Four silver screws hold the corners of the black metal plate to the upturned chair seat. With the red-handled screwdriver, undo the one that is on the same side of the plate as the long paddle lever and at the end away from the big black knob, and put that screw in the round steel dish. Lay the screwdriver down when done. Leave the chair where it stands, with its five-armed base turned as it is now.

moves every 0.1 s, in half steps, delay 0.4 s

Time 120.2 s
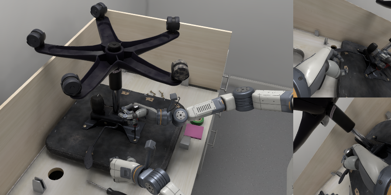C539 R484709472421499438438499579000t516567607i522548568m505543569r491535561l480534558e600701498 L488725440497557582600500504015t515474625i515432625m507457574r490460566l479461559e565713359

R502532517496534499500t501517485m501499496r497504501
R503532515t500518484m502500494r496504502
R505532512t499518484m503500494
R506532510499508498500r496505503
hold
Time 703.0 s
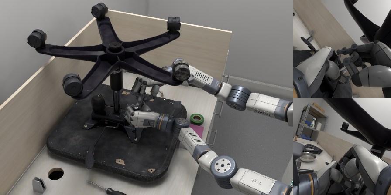C539 R500699482456570443432433470000t521544580i517550625m506544574r490540566l478539560e596702501 L489707495440495580579509560025t515500624i520459566m505460565r490461606l474447608e570705415

Li499501504m500499507l500502499
Lt500499500i499501504m500499507
Ri499503500 Li499500504m500499507l500502500
Li499501504m500501504l500501501
Lt500503500i499502503m500503502l501500501
Lt500502500i500503502m500503498l501497501
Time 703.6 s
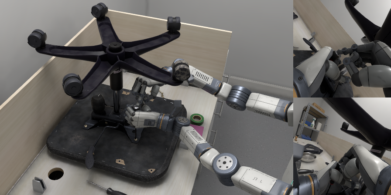C539 R500699482456570443432433470000t521544580i517550625m506544574r490540566l478539560e596702501 L489707494438495579578509562027t515502624i520460568m506460569r490461606l474448607e570705416

Ri499504501 Lt499500500l501496501
Lt500497500i501502500m500501497l501496501
Li501502499l501497500
Ri499503500 Lt500502500i501502498l501500499
Lt500502500l500502499
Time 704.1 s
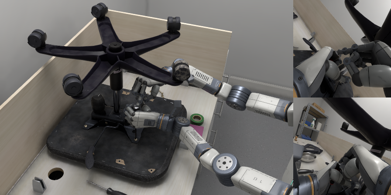C539 R500699482456570443432433470000t521544580i517550625m506544574r490540566l478539560e596702501 L489707494439495579578509561025t515502624i519462574m506462575r490461606l474448607e570705416

Lt501500500i500500498
L501500502500508500500t500498500i499498499
L507500506500524500500t500498500i498497500l501501500
L513498505502540500500t500501500i498497502e451516424
Ri499503500 L521498507502558500500t500501500i499498504e448510409
L527498507500568502500t500499500i500499504e455502415
